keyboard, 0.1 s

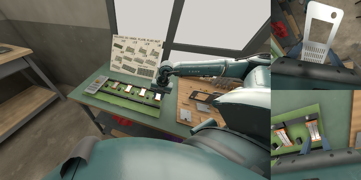R 144 441 365, 0 100 0, 93 0 -36, 32. L -419 273 32, 0 100 0, -76 0 -65, 85. Base. Head -25 46. Camera 483, 0 72 70, 100 0 0

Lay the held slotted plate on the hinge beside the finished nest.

L> x11
